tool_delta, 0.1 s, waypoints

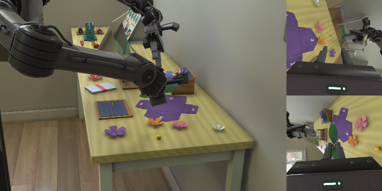R 51 426 1147, 12 45 88, 24 85 -47, 13. L 53 371 1321, 7 60 -80, -28 -76 -59, 42. Base. Camera 577, 0 36 93, 100 -1 0

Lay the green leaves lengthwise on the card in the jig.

R483462514534506490498 L501521536467507508500 B500500500
